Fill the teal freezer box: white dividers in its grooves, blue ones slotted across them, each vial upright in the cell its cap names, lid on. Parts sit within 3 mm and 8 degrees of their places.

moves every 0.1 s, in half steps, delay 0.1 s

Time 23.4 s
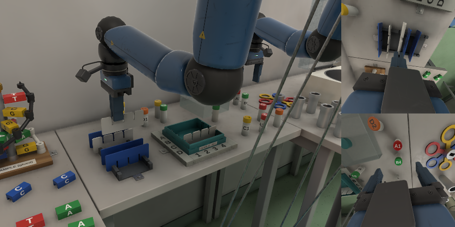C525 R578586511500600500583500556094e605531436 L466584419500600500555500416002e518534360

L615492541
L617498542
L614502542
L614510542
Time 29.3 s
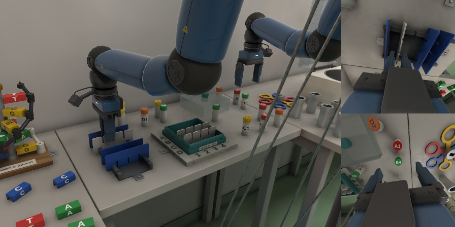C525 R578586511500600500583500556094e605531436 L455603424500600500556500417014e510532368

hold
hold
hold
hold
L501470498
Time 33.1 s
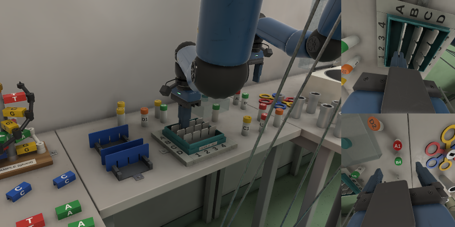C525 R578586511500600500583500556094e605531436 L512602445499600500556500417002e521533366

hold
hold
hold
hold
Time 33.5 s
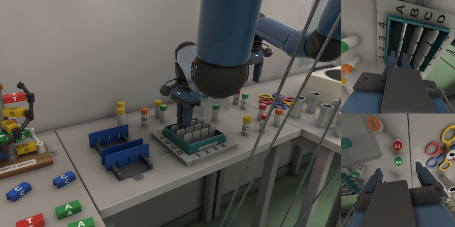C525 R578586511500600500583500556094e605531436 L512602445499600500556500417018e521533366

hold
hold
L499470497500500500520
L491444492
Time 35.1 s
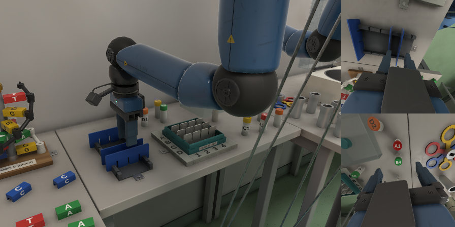C525 R578586511500600500583500556094e605531436 L471595405500600500556500417038e528534349

L495510494499500502500
L498508499
hold
L500502500
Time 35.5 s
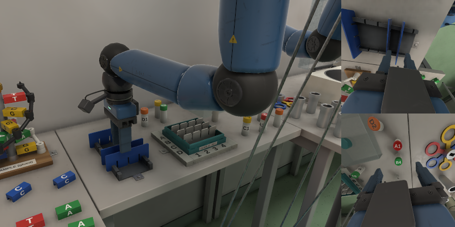C525 R578586511500600500583500556094e605531436 L469597403500600500555500417038e529534349

hold
hold
hold
L500514500500500500462
L501526498
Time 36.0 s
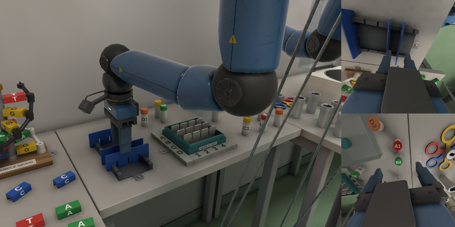C525 R578586511500600500583500556094e605531436 L469598403500600500555500417038e529534349

L500520500
L500508500
hold
hold
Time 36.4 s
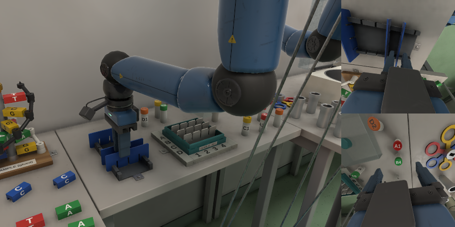C525 R578586511500600500583500556094e605531436 L469602403500600500555500417015e528534350

hold
hold
L500500500
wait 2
L500470500
L502440501
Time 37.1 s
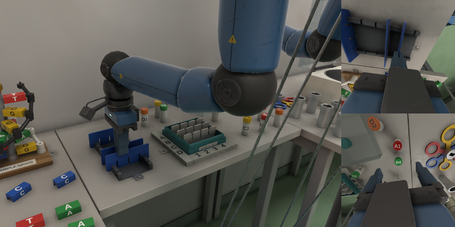C525 R578586511500600500583500556094e605531436 L469602403500600500555500417002e528534350

L504420501
L509414504500496500500
L531438519500476500500
L554468535501458498500
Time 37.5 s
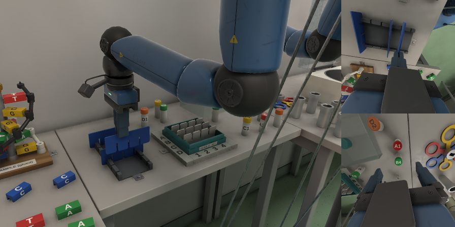C525 R578586511500600500583500556094e605531436 L470586403499600500556501417002e529534349

L567486544501450498500
L570492546501446498500
L573496546499446497500
L573498546501446498500
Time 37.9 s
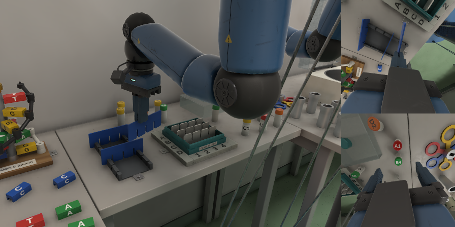C525 R578586511500600500583500556094e605531436 L483581412499600500581501442002e528534346

L573498546501446498500
L572498547501446498500
L572500547501446498500
L573502546501446498500
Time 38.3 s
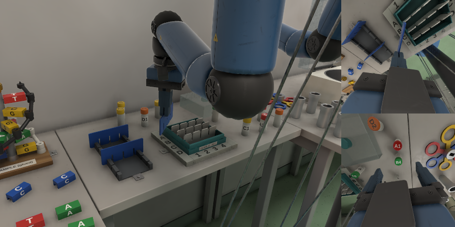C525 R578586511500600500583500556094e605531436 L499580422499600500598501479002e525534347

L575504547501446498500
L574506548501448498500
L572508547501448498500
L570510546499448497500
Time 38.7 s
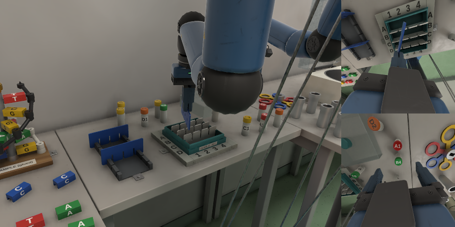C525 R578586511500600500583500556094e605531436 L515581432499600500598501519002e523534353

L560514539499452497500
L547516530500460500500
L529516518500476500500
L512514508501490498500
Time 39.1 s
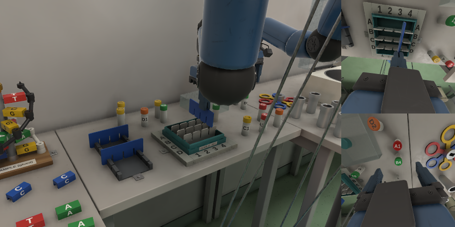C525 R578586511500600500583500556094e605531436 L528584440499600500586501552002e523534361

L502510501
hold
hold
hold
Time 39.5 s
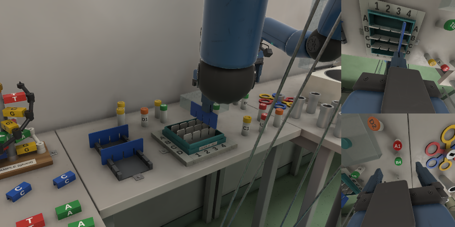C525 R578586511500600500583500556094e605531436 L529586441500600500583500556002e523534362

L500506500
L500512500
L500522500
L498532499
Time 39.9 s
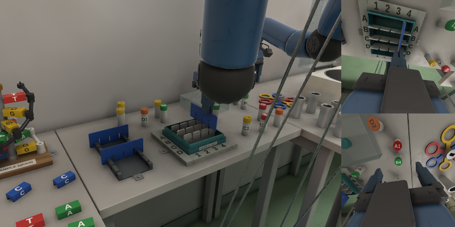C525 R578586511500600500583500556094e605531436 L529588441500600500583500555002e523534362

L498540499
L500544500
L500540500
L500532500
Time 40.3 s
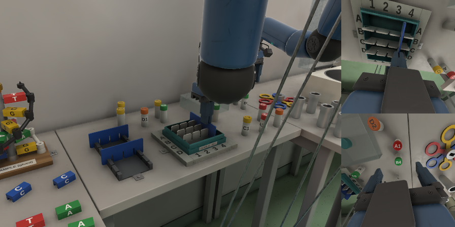C525 R578586511500600500583500556094e605531436 L529597441500600500583500555002e523534362

L500518500
hold
hold
L500500500500500500516
hold
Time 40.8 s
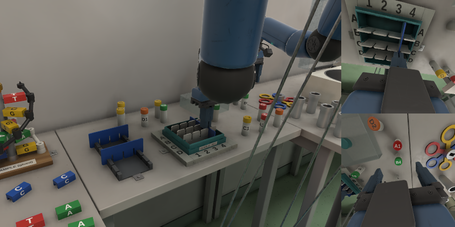C525 R578586511500600500583500556094e605531436 L529601441500600500583500555002e523534362

hold
hold
hold
hold
L498476499500500500520
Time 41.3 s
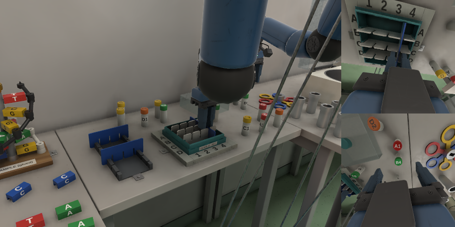C525 R578586511500600500583500556094e605531436 L529601441500600500583500555018e523534362

L491454496500504500500
L464460482500526500500
L435476467500548500500
L418486460500558500500
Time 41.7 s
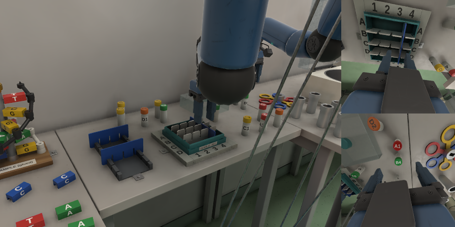C525 R578586511500600500583500556094e605531436 L525594440500600500588500548038e523534360

L413492457499560502500
L411496456501562503500
L410498458501562503500
L410500458499560502500
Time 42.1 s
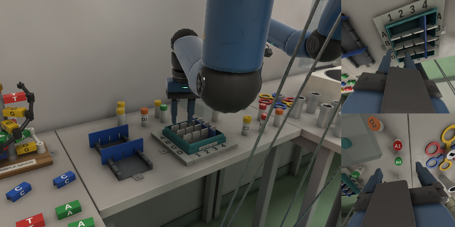C525 R578586511500600500583500556094e605531436 L507592430500600500600500505038e523534352

L410500458499560502500
L410502458499560502500
L409504456499560502500
L409506456502562501500
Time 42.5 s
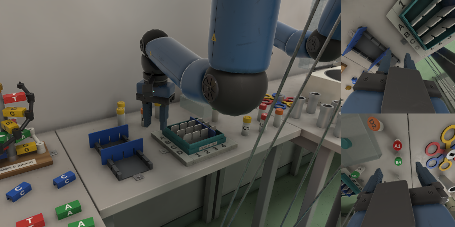C525 R578586511500600500583500556094e605531436 L488592421500600500592500461038e525534350

L412510459502560501500
L425514465499554502500
L440518474498544503500
L464516482499528502500
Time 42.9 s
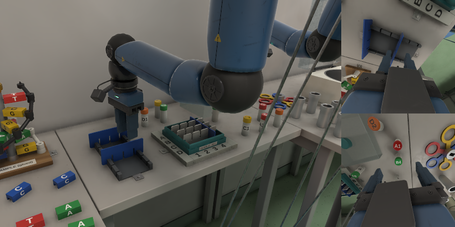C525 R578586511500600500583500556094e605531436 L470594412501600501567500425038e524534354

L481512492499514502500
L492510497499506502500
L498508499
hold
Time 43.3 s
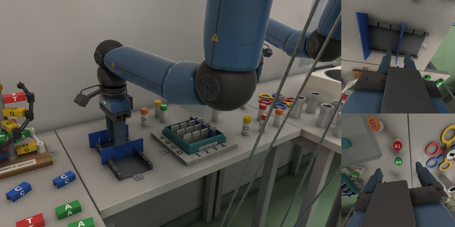C525 R578586511500600500583500556094e605531436 L464597410500600500555500417038e522534355

L500502500
hold
hold
hold
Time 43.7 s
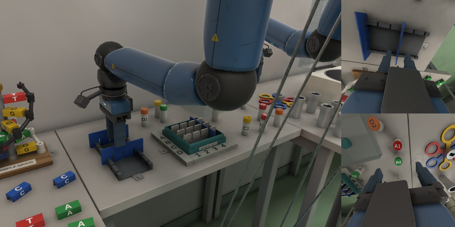C525 R578586511500600500583500556094e605531436 L464598410500600500555500417038e522534355

L503512499500500500462
L503524499
L501520498
L500508500
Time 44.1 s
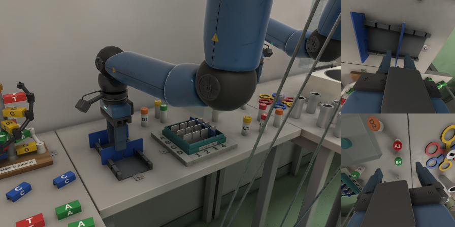C525 R578586511500600500583500556094e605531436 L464601410500600500555500417030e522534355

L500502500
hold
hold
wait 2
L500470500
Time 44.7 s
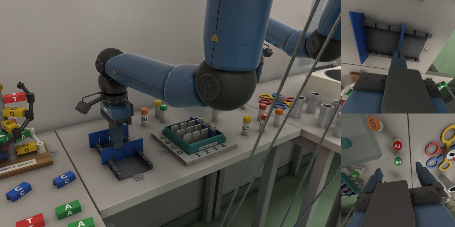C525 R578586511500600500583500556094e605531436 L464601410500600500555500417002e522534355

L500440500
L504418501
L511414502500496500500
L530438513500478500500
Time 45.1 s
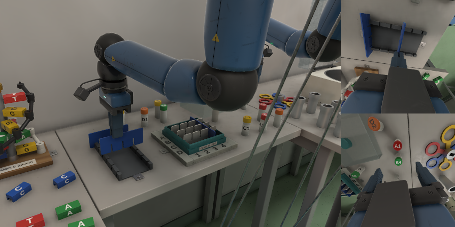C525 R578586511500600500583500556094e605531436 L465590410500600500555500417002e523534355

L551468525501458498500
L564486530501448498500
L569492530500446500500
L569496530500446500500
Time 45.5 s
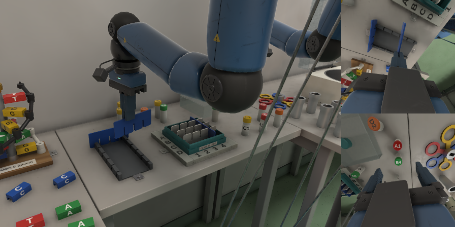C525 R578586511500600500583500556094e605531436 L474581414499600500575501434002e524534353

L568498532501446498500
L569498533501448498500
L571498532501448498500
L569500530501446498500
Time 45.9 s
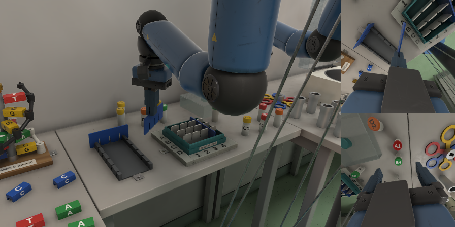C525 R578586511500600500583500556094e605531436 L489580421499600500595501469002e525534351

L568502532501446498500
L568504532501446498500
L568504532501446498500
L569506533501446498500
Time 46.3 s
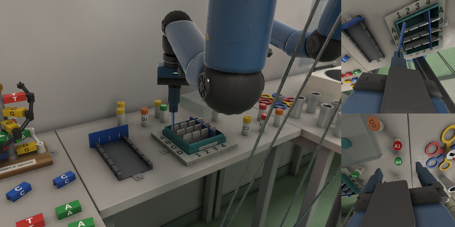C525 R578586511500600500583500556094e605531436 L504581428499600500600501509002e524534351

L568510532501448498500
L557514527501454498500
L544516521501462498500
L526516511501476498500
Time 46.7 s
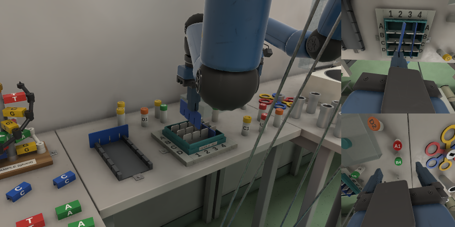C525 R578586511500600500583500556094e605531436 L519583435499600500589501545002e523534356

L509514504501490498500
L502508501
L500504500
hold
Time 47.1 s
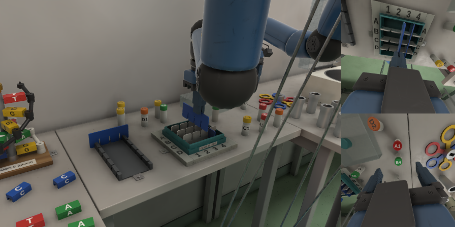C525 R578586511500600500583500556094e605531436 L522586437500600501583500555002e523534357

hold
hold
L500504500
L500512500500498500500
L500522500
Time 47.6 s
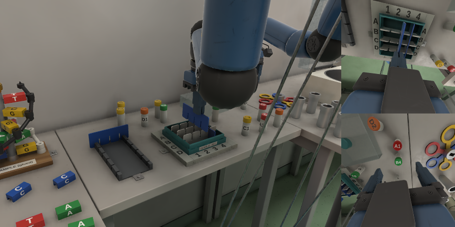C525 R578586511500600500583500556094e605531436 L522587437500600501583500555002e523534357

L500530500
L500540500
L498544499
L498540499
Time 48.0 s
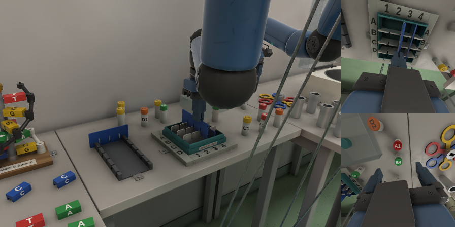C525 R578586511500600500583500556094e605531436 L522593437500600500583500556002e523534357

L500532500
L500518500
hold
L500500500
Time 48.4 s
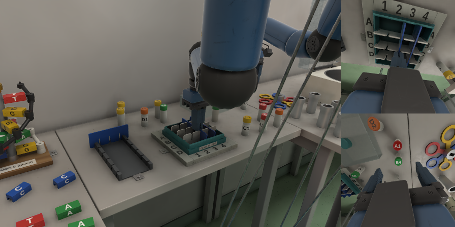C525 R578586511500600500583500556094e605531436 L522600437500600500583500556002e523534357

hold
L500500500500500500516
hold
hold
hold
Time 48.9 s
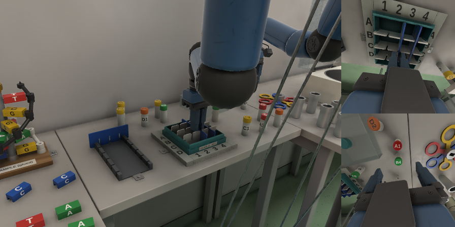C525 R578586511500600500583500556094e605531436 L522600437500600500583500556017e523534357

hold
hold
hold
hold
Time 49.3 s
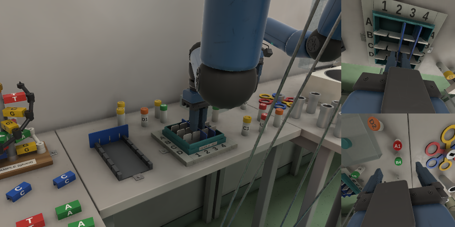C525 R578586511500600500583500556094e605531436 L522600437500600500583500556018e523534357

hold
hold
L498476499500500500520
L491456499500504500500
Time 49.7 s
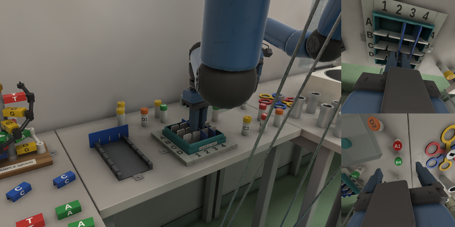C525 R578586511500600500583500556094e605531436 L522600437500600500583500556018e523534357

L465462498499522502500
L437478496499542502500
L421488494500552500500
L415492493500552500500
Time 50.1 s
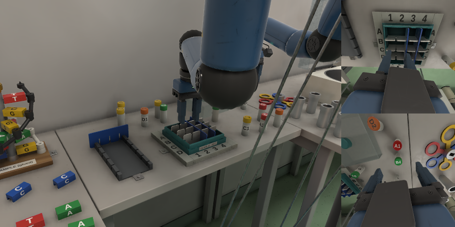C525 R578586511500600500583500556094e605531436 L512593436500600500593500537038e523534357

L415494493500552500500
L414496494499554502500
L414498494499554502500
L415498493499552502500
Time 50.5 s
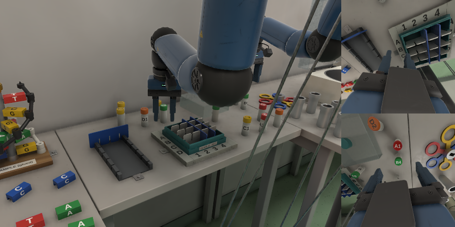C525 R578586511500600500583500556094e605531436 L494592434500600500600500497038e521534359

L414500494501552503500
L414502494502554501500
L414502494500554500500
L415504493499554502500
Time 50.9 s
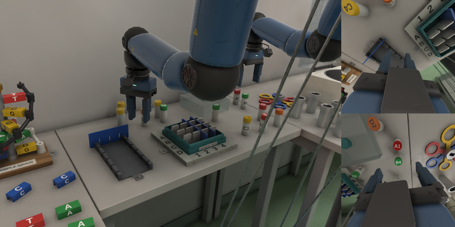C525 R578586511500600500583500556094e605531436 L475592433501600500591500459038e517534364

L417506494499552502500
L419508495499552502500
L429512494501546503500
L445514496502538501500
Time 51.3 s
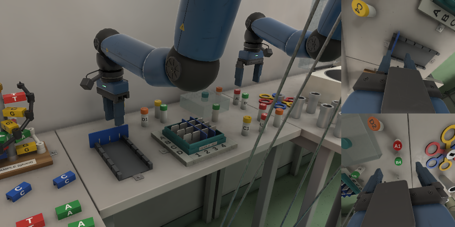C525 R578586511500600500583500556094e605531436 L457593432500600500568500427038e510532370

L466514496500526500500
L484512499499514502500
L496508499
L500506500
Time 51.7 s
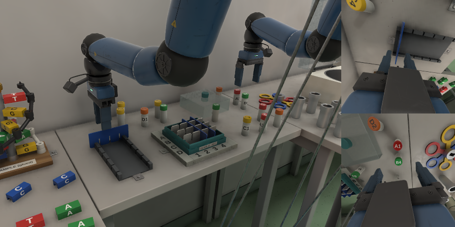C525 R578586511500600500583500556094e605531436 L450597431500600500555500417038e505531373

L500504500
L500502500
hold
hold
hold
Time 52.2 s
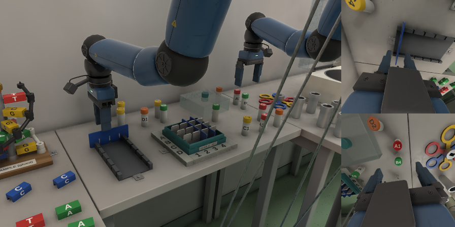C525 R578586511500600500583500556094e605531436 L450597431500600500555500417038e505530373

L501514498500500500462
L501526498
L500520500
L499508502
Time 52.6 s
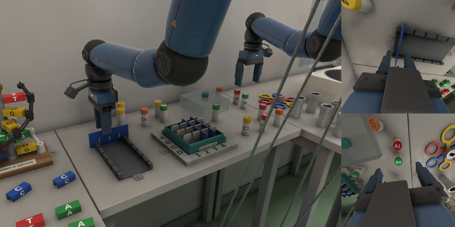C525 R578586511500600500583500556094e605531436 L450601431500600500555500417037e505530373

hold
hold
L501500498
hold
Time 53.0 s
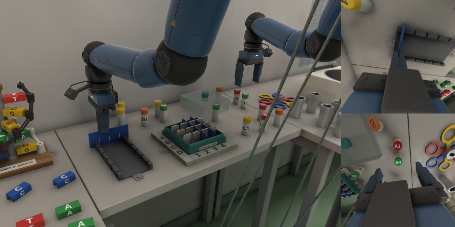C525 R578586511500600500583500556094e605531436 L450601431500600500555500417002e505530374

hold
hold
R502530501500500500481 L500470500
R505556503 L501438498
R504544501 L503418499
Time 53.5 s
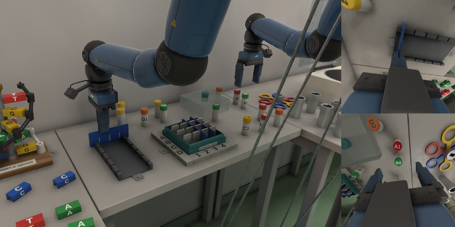C525 R578588511500600500583500556094e605531436 L450599431500600500555500417002e505530373

R502514501 L510414500500496500500
L533436501500478500500
L558468501501458498500
L573486499499448497500
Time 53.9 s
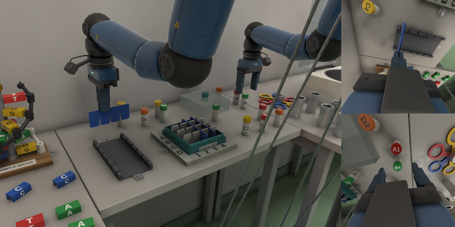C525 R578594511500600500583500555075e605531436 L453583431499600500561501421002e507531372

R501500498 L578492500498446499500
L579494501500448500500
L578496503501448498500
L577498502501446498500
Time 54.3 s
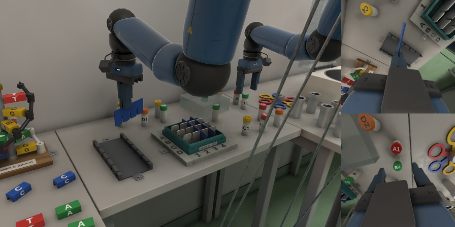C525 R578594511500600500583500556075e605531436 L470580431499600500587501451002e515533366

L578500500501446498500
L578500500501446498500
L578502500500446500500
L578504500498448499500
